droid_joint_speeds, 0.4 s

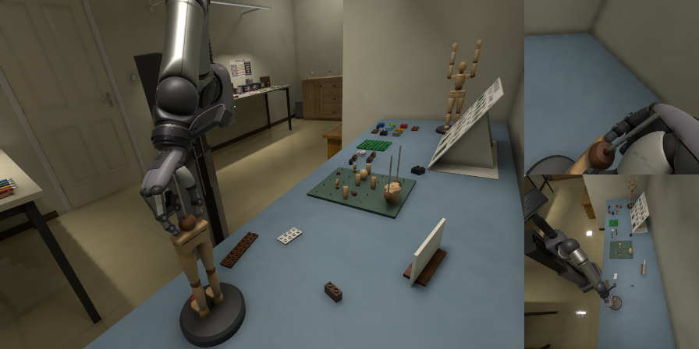R joints 155 28 -68 105 -14 -6 63, 230 -632 938, 25 -4 -97, -34 -94 -4, 22, tips 13 15 104, 13 63 105, 5 36 62, -9 34 55. Torso joints 728. Base. Camera 432 -922 1143, -22 89 -40, 98 19 -12

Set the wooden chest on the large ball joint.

[0.13, -0.23, -0.07, 0.24, -0.01, -0.02, -0.03, 0.67, -0.001, -0.009, 0.000, 0.000, 0.008, 0.000, 0.000, 0.000, 0.000, 0.000, 0.000, 0.000, 0.000, 0.000, 0.000, 0.000]
